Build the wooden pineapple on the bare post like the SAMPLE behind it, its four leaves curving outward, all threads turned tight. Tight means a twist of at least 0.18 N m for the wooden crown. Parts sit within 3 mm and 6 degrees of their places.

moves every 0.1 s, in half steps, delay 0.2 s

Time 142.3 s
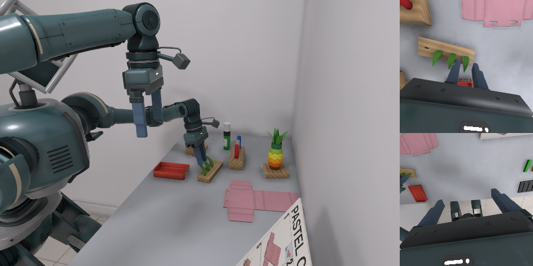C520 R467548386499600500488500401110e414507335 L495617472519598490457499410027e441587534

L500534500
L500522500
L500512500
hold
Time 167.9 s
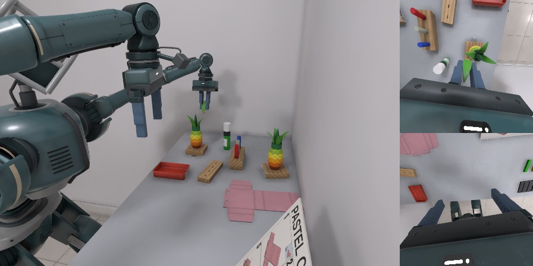C520 R467548386499600500488500401110e414507335 L498580539492598484412501548017e433551542

L487546511
L496542500500500500500e487510511
L498530496
L498516496
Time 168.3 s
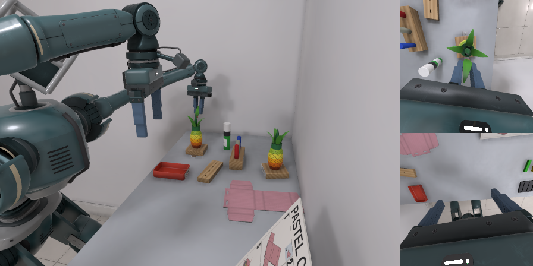C520 R467548386499600500488500401110e414507335 L492588545490598485416500554017e426556547

hold
hold
hold
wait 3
L501508498
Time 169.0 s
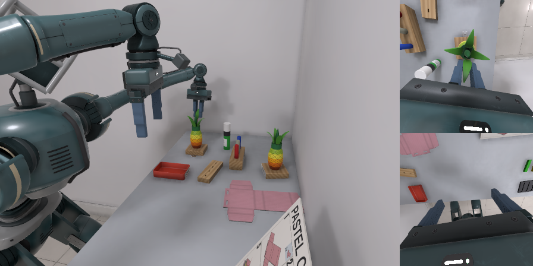C520 R467548386499600500488500401110e414507335 L492591544490598484416500554017e424556548

L503516499499500502500
L501520498
L501518498
L499512497
L499508497
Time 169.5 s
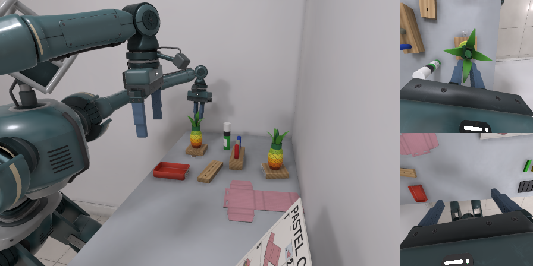C520 R467548386499600500488500401110e414507335 L492594544489598484416500554017e424557548

L499504497
L499504497
L499510497
L500514500
